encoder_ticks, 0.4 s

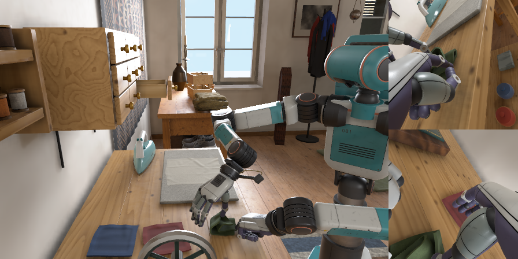R joints 73 61 -74 113 34 -72 67, 595 -287 59, 11 -9 -99, 98 -17 13, 83, tips 15 -2 122, 21 96 121, 4 97 123, -13 97 120, -28 96 102. L joints 71 9 -72 70 93 -56 -55, 555 -175 0, 7 -19 -98, 17 97 -17, 0, tips 33 -78 94, 29 -110 115, 5 -29 74, -8 -26 69, -19 -28 64. Torso joints 289. Camera 1149 123 570, -72 -62 -31, -65 76 0
2881,2743,1202,3337,2440,1225,2806,83,15,-2,122,21,96,121,4,97,123,-13,97,120,-28,96,102,2851,2148,1228,2846,3105,1416,1424,0,33,-78,94,29,-110,115,5,-29,74,-8,-26,69,-19,-28,64,289

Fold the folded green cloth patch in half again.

2881,2743,1202,3336,2441,1226,2806,83,14,-1,122,21,96,121,4,97,123,-13,97,120,-28,96,102,2847,2142,1227,2837,3103,1420,1418,0,33,-78,95,29,-110,115,5,-29,74,-9,-26,69,-19,-29,65,289
